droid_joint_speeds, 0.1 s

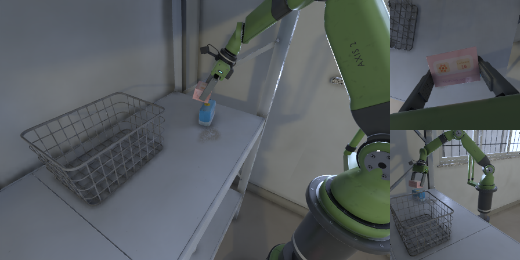R joints 34 38 85 18 56 87, 483 -215 127, 42 21 -89, 40 -91 -2, 86. Camera 174 369 427, 41 -70 -59, -85 -53 3

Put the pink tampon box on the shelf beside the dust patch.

[0.13, -0.39, 0.94, 0.06, -0.67, 0.22, 0.20]
